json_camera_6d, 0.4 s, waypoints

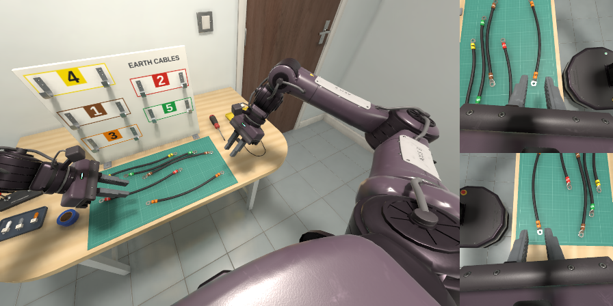R 3 -11 578, -53 71 46, -53 -70 48, 26. L -308 102 476, 53 33 78, 35 75 -56, 26. Base. Camera 565, 0 -67 -74
{"right": {"position": [0.003, -0.011, 0.578], "rotation": [-0.659, -0.009, -0.752, -0.534, -0.699, 0.476], "gripper": 0.026}, "left": {"position": [-0.308, 0.102, 0.476], "rotation": [0.768, -0.573, -0.287, 0.353, 0.752, -0.556], "gripper": 0.026}, "base": [0.000, 0.000, 0.000]}

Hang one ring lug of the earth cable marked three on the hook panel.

{"right": {"position": [-0.045, 0.060, 0.639], "rotation": [-0.647, 0.018, -0.762, -0.569, -0.676, 0.467], "gripper": 0.026}, "left": {"position": [-0.273, 0.148, 0.559], "rotation": [0.800, -0.532, -0.277, 0.320, 0.769, -0.554], "gripper": 0.026}, "base": [0.000, 0.000, 0.000]}
